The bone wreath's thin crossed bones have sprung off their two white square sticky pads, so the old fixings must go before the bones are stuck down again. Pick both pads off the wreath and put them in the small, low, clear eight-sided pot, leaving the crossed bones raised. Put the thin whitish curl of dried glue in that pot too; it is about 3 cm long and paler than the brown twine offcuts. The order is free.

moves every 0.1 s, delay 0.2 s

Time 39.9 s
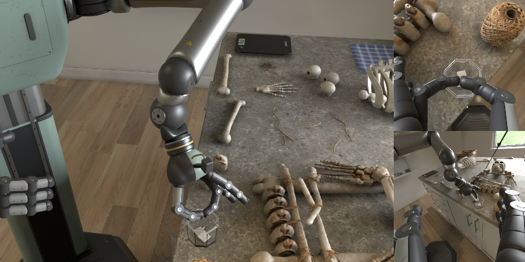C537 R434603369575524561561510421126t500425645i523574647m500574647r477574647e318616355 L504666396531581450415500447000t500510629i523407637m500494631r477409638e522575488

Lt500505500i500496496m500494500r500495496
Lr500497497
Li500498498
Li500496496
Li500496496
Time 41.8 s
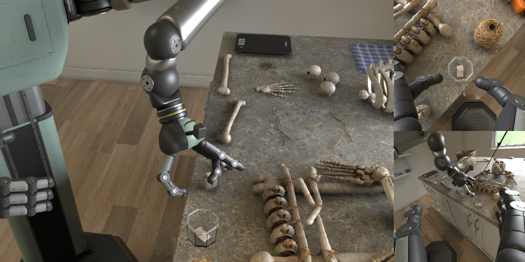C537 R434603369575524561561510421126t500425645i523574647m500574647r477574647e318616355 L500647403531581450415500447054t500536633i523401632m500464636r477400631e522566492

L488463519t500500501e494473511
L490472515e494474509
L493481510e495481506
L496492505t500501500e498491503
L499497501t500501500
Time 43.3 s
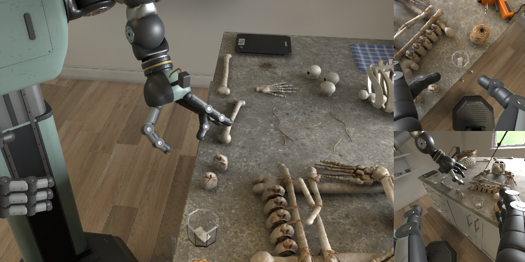C537 R434603369575524561561510421126t500425645i523574647m500574647r477574647e318616355 L494628413531581451415500447061t500540637i523401632m500462639r477397629e518550500

done
